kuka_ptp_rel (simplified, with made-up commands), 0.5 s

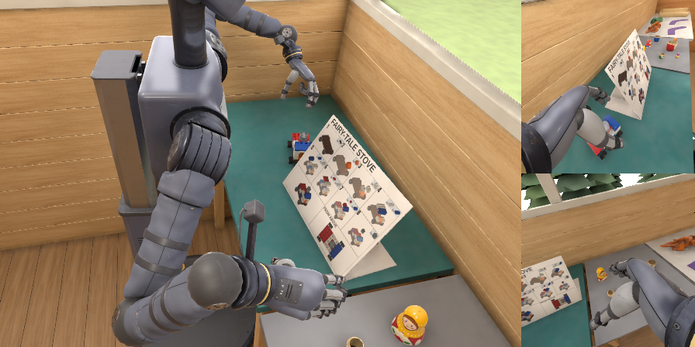R joints -29 38 88 130 -78 99 -142, 258 -441 1143, 30 64 -71, 90 -43 0, 96, tips 15 -12 123, 21 106 124, 4 106 125, -13 107 122, -28 104 102. L joints 42 99 -54 119 133 -48 -23, 368 310 1030, -27 -41 -87, -83 56 -1, 80, tips 15 1 125, 24 -94 126, 6 -94 125, -10 -40 66, -21 -39 60. Torso joints 732. Base. Camera 113 -822 1723, 10 74 -67, 99 -9 5

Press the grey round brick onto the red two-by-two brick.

L: PTP_REL {A1 0.39, A2 3.74, A3 -1.57, A4 3.75, A5 2.08, A6 1.95, A7 -1.37}
L: GRIP(80.1)
